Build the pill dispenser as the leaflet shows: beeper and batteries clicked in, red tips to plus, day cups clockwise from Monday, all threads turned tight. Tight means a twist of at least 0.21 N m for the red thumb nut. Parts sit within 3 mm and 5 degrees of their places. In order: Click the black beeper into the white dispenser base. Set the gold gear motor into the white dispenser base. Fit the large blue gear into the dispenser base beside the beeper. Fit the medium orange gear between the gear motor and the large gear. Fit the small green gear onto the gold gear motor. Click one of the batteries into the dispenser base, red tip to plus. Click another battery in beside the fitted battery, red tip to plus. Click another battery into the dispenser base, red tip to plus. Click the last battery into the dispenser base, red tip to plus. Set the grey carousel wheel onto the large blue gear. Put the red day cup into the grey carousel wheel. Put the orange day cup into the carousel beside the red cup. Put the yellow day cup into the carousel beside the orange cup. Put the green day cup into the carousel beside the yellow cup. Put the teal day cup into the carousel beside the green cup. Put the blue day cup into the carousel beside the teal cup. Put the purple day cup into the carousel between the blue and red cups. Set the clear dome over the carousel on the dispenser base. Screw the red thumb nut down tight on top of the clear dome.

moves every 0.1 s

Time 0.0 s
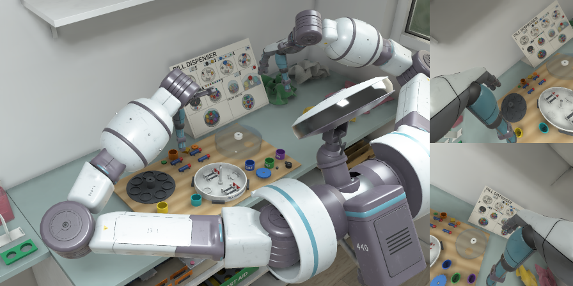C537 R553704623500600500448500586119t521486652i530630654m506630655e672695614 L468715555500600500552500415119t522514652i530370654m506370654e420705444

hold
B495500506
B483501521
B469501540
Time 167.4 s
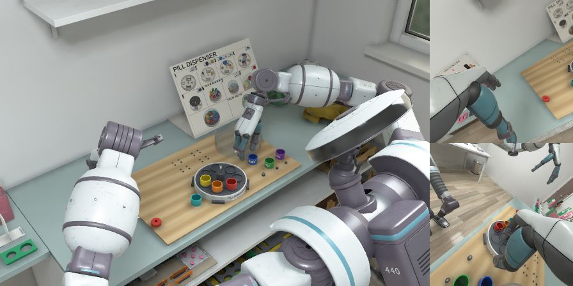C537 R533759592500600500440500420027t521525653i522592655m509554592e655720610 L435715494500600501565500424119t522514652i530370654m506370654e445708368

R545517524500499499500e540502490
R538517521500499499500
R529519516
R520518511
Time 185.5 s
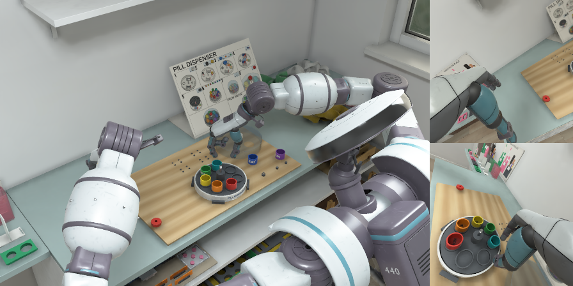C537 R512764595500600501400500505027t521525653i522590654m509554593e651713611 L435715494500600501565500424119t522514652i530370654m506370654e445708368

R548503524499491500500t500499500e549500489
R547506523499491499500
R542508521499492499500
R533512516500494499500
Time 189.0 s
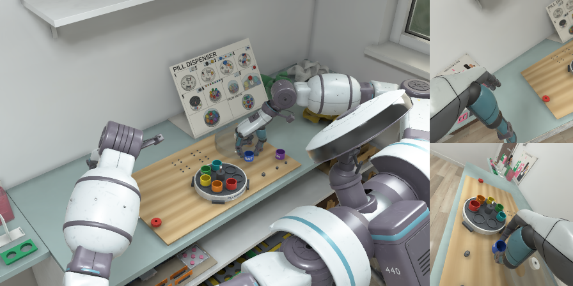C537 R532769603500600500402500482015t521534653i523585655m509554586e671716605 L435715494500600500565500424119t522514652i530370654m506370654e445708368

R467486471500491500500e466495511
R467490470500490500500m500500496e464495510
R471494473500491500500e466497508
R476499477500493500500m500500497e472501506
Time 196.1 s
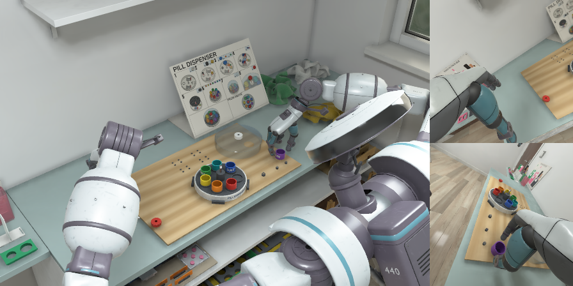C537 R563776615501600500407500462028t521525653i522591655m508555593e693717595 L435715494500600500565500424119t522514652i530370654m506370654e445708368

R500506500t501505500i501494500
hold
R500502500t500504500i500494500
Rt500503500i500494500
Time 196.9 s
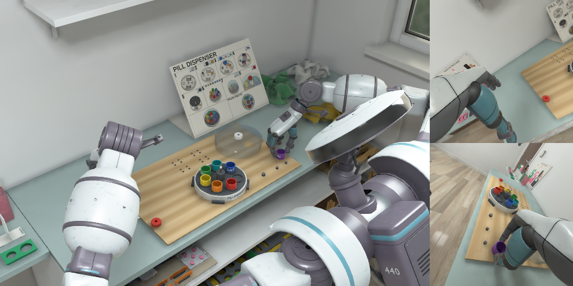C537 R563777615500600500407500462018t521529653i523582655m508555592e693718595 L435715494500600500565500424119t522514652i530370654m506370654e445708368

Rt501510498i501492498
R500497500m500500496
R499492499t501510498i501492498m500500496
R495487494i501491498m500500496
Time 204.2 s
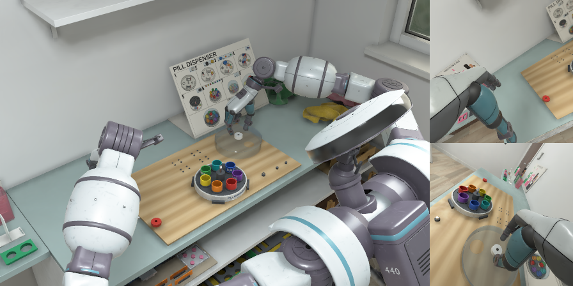C537 R525765635500600500411500455024t522527653i522589655m509554593e650718611 L435715494500600500565500424119t522514652i530370654m506370654e445708368

hold
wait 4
R500504501
R500508501
R500511501499499500500
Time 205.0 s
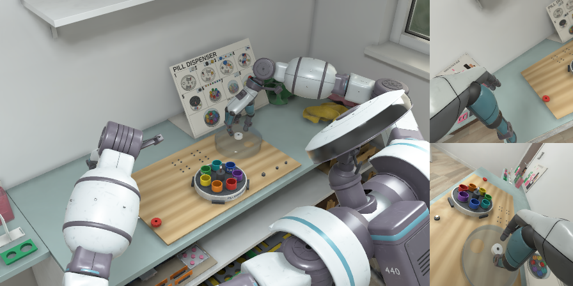C537 R525767635500600501411501455024t522527653i522589655m509554593e650719611 L435715494500600500565500424119t522514652i530370654m506370654e445708368

R500509500t500501500i500498500
R500507500t500504500i501494500
R500504500
R500502500t500504500i501494500
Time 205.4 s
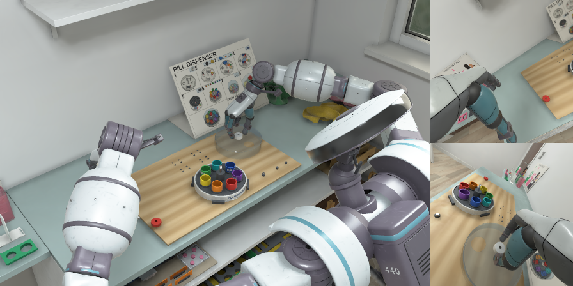C537 R525770635500600500411500454019t522530653i523585655m509554593e650720611 L435715494500600500565500424119t522514652i530370654m506370654e445708368

R500501500t500503500i500495500
Rt500503500i500495500
Rt500503500i500499500
Rt500499500i500498499
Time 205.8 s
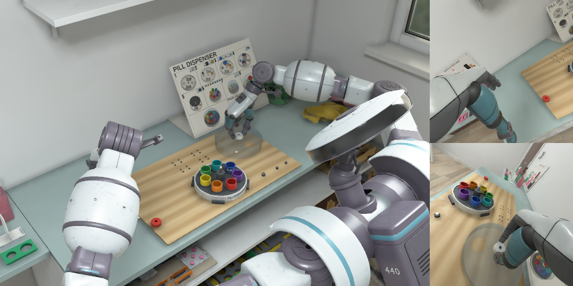C537 R524770635500600500411500454015t522532653i523581655m509554593e650721610 L435715494500600500565500424119t522514652i530370654m506370654e445708368

Rt500504499i501493498m500500499
Rt500509498i501488497m500500496
R500497500t501514497i502486497
R500492499m500500496
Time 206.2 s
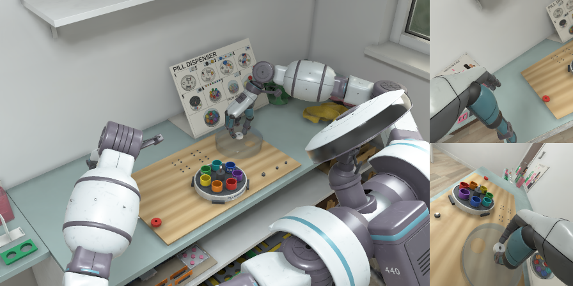C537 R525769635500600500411500454013t521533653i523578655m509554589e650720610 L435715494500600500565500424119t522514652i530370654m506370654e445708368

R500483497t501515497m500500496e502491500
R499474494i502487496m500500496e502487500
R496465487m500500496e499483501
R492460476t502514497m500500496
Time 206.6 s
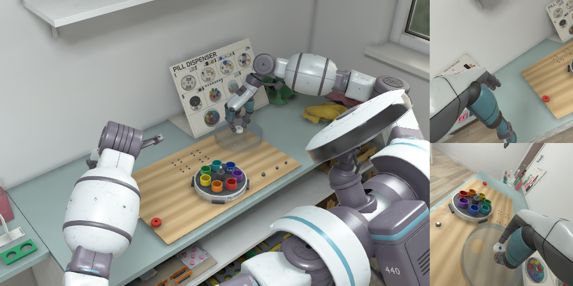C537 R524759632500600500411500454012t521533653i524578655m509554584e650716611 L435715494500600500565500424119t522514652i530370654m506370654e445708368

R488460463
R485465451t503515496m500500496
R482474441e493487501
R481483437e492488501
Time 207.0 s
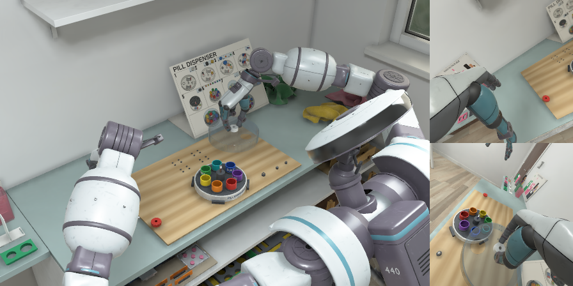C537 R517746611501600500411501454012t521533653i524578655m509554580e648711611 L435715494500600500565500424119t522514652i530370654m506370654e445708368

R480491436m500501498e490490501
R481499437500501500500
R482506442
R485511450
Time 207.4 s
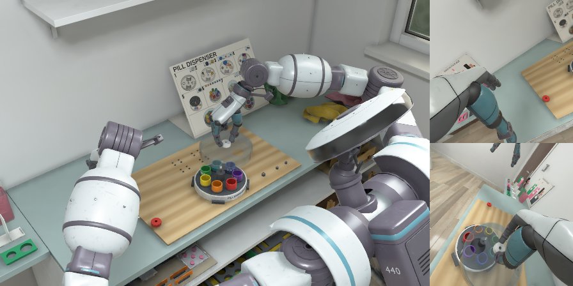C537 R510746587501600501411502455013t521533653i524578655m509555578e643708612 L435715494500600500565500424119t522514652i530370654m506370654e445707368

R488515461e485502501
R491518471
R495517482
R498514491
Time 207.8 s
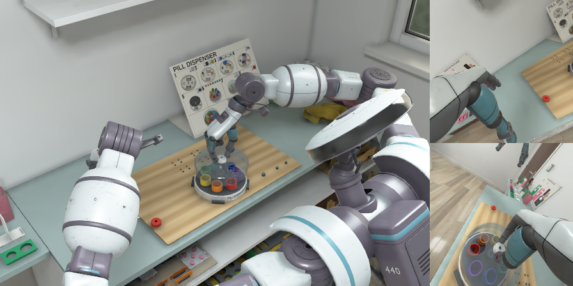C537 R506753577501600501411501455013t521533653i524578655m509555578e638709612 L435715494500600500565500424119t522514652i530370654m506370654e445707368

R499509498
hold
hold
hold
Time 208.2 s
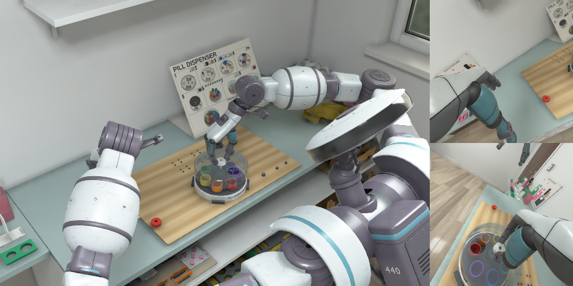C537 R506755576501600501411501455013t521533653i524578655m509555578e638711612 L435715494500600500565500424119t522514652i530370654m506370654e445707368

hold
hold
hold
Rt504514497i502488497
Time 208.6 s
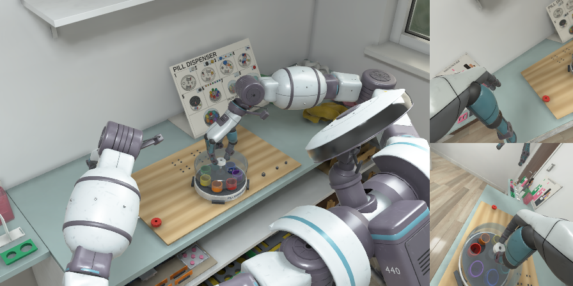C537 R506755576501600501411501455013t521533653i524578655m509555578e638711612 L435715494500600500565500424119t522514652i530370654m506370654e445707368

R500500500
hold
hold
hold
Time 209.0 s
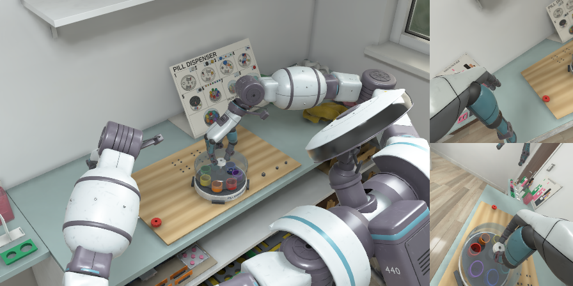C537 R506755576501600501411501455013t523534653i524578655m509555578e638711612 L435715494500600500565500424119t522514652i530370654m506370654e445707368

R499500500501500500500
R499502500502500499500
R499504500
R500505500
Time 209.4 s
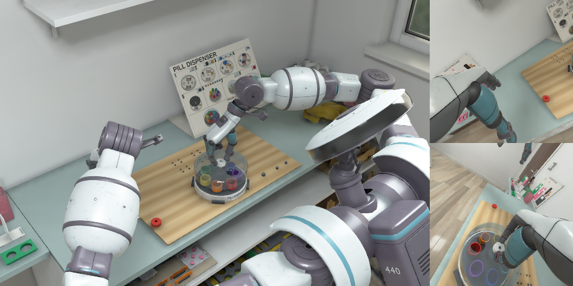C537 R506756577502600502411503455013t523534653i524578655m509555578e637710612 L435715494500600500565500424119t522514652i530370654m506370654e445707368

R500505500
R500505500
R500505500
R500505500
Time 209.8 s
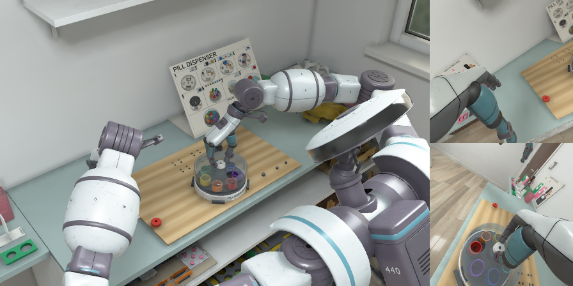C537 R506758577502600502411503455013t523534653i524579655m509555578e637712612 L435715494500600500565500424119t522514652i530370654m506370654e445707368

R500505500
R500505500500501500500
R501505500
R501505500500502500500
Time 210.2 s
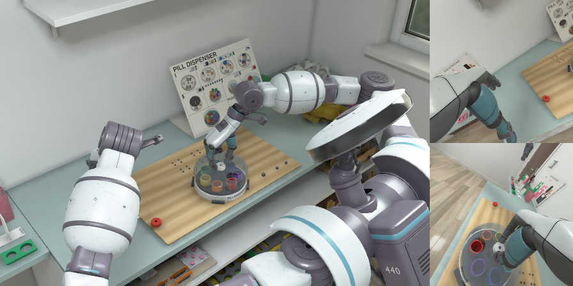C537 R506760577502600502410503456013t523534653i524579655m509555578e637713612 L435715494500600500565500424119t522514652i530370654m506370654e445707368

R500506500e501499500
R500506500
R500505500500501500500
R500504500
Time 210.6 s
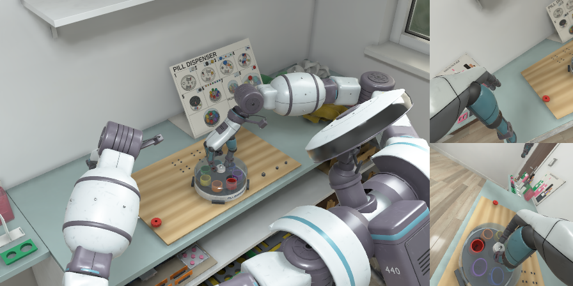C537 R506763577502600502409503458013t523534653i524579655m509555578e638713612 L435715494500600500565500424119t522514652i530370654m506370654e445707368

R500503500
R500502500
Rt501514497
hold
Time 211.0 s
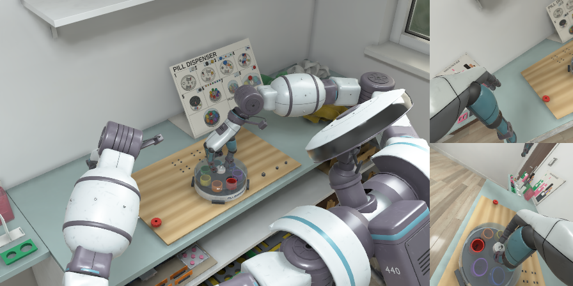C537 R506764577502600502409503458013t523534653i524578655m509555578e638713612 L435715494500600500565500424119t522514652i530370654m506370654e445707368

hold
R500501500t501507498i501493498
Rt501500500i500499500
Rt500499500i500501500
R500500500
Rt500499500i500501500
Ri500501500
Rt500495500i499505500m500500501
